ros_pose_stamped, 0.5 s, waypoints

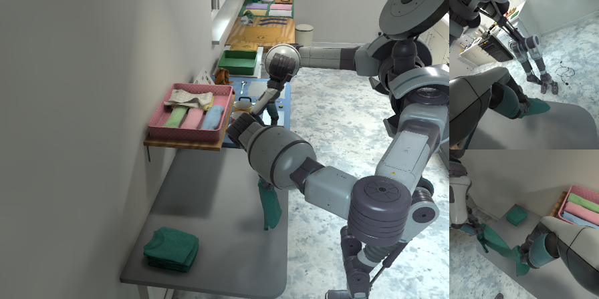R 479 60 1146, -37 29 -88, 92 24 -30, 0, tips 18 50 153, 30 61 154, 4 60 154. L 473 284 1088, 12 0 -99, 79 61 9, 0, tips 19 -51 153, 30 -58 153, 3 -64 156. Base. Camera 456 1285 1892, 13 -82 -56, -99 -15 -1
right_pose: {position: {x: 0.4789, y: 0.0602, z: 1.1456}, orientation: {x: -0.616, y: -0.750, z: 0.004, w: 0.240}}
right_gripper: {position: 0.0000}
right_thumb: {thumb_x: 0.0181, thumb_y: 0.0500, thumb_z: 0.1530}
right_index: {index_x: 0.0297, index_y: 0.0608, index_z: 0.1543}
right_middle: {middle_x: 0.0035, middle_y: 0.0599, middle_z: 0.1541}
left_pose: {position: {x: 0.4726, y: 0.2844, z: 1.0880}, orientation: {x: 0.443, y: 0.895, z: 0.027, w: 0.051}}
left_gripper: {position: 0.0000}
left_thumb: {thumb_x: 0.0187, thumb_y: -0.0507, thumb_z: 0.1529}
left_index: {index_x: 0.0304, index_y: -0.0579, index_z: 0.1534}
left_middle: {middle_x: 0.0030, middle_y: -0.0639, middle_z: 0.1563}
base: {forward: 0.0000, left: 0.0000, turn_left: 0.000}

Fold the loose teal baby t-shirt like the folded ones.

right_pose: {position: {x: 0.4586, y: 0.0391, z: 1.1492}, orientation: {x: -0.621, y: -0.738, z: 0.025, w: 0.263}}
right_thumb: {thumb_x: 0.0249, thumb_y: 0.0820, thumb_z: 0.1388}
right_index: {index_x: 0.0280, index_y: 0.0392, index_z: 0.1444}
right_middle: {middle_x: 0.0064, middle_y: 0.0507, middle_z: 0.1493}
left_pose: {position: {x: 0.4528, y: 0.2629, z: 1.0923}, orientation: {x: 0.452, y: 0.891, z: 0.019, w: 0.048}}
left_thumb: {thumb_x: 0.0250, thumb_y: -0.0817, thumb_z: 0.1393}
left_index: {index_x: 0.0281, index_y: -0.0397, index_z: 0.1450}
left_middle: {middle_x: 0.0066, middle_y: -0.0501, middle_z: 0.1488}
base: {forward: 0.0001, left: 0.0000, turn_left: 0.000}
